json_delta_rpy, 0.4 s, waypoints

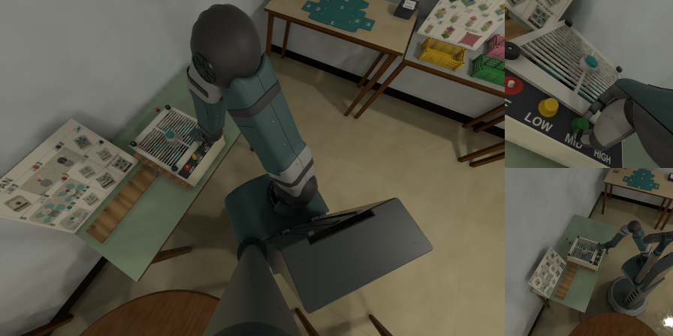R 441 229 871, 0 0 -100, 87 49 0, 12, tips 15 28 124, 16 65 125, 7 45 63. Base. Camera -8 152 1573, 34 -13 -93, -37 -93 0

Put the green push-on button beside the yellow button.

{"arm": {"position": {"x": 0.1, "y": 0.5, "z": 3.1}, "rotation": {"roll": -0.1, "pitch": 0.0, "yaw": -0.1}, "grip": 0.18, "thumb": {"thumb_x": 0.1, "thumb_y": -3.2, "thumb_z": 0.1}, "index": {"index_x": -0.9, "index_y": 6.9, "index_z": 0.2}, "middle": {"middle_x": -0.5, "middle_y": -1.9, "middle_z": 9.3}}}
